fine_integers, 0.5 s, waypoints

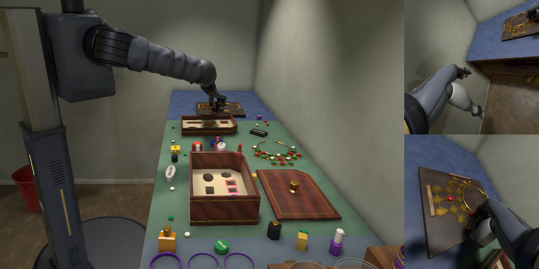R 703 -45 808, 6 1 -100, 99 11 6, 0, tips 17 40 104, 19 51 106, 7 43 69, -10 40 61, -21 39 55. L 395 414 1063, 0 0 -100, -100 0 0, 96, tips 15 12 123, 21 -106 124, 4 -106 125, -13 -107 122, -28 -104 102. Base. Camera -351 -1050 1290, 64 67 -39, 73 -68 2
70251,-4470,80837,20669,23134,813,0,1687,3985,10444,1936,5130,10643,683,4331,6896,-969,4012,6083,-2055,3885,5525,39486,41412,106334,-22205,22207,-35,9600,1506,1203,12307,2109,-10569,12422,400,-10622,12529,-1253,-10690,12154,-2813,-10438,10222,0,0,0

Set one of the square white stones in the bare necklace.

70176,-4702,82572,20725,23141,657,1494,1766,2579,10651,1744,6827,10787,596,4327,7256,-977,4004,6463,-2055,3885,5825,39708,41406,106286,-22209,22211,-8,9600,1506,1203,12307,2109,-10569,12422,400,-10622,12529,-1253,-10690,12154,-2813,-10437,10222,16,0,-3
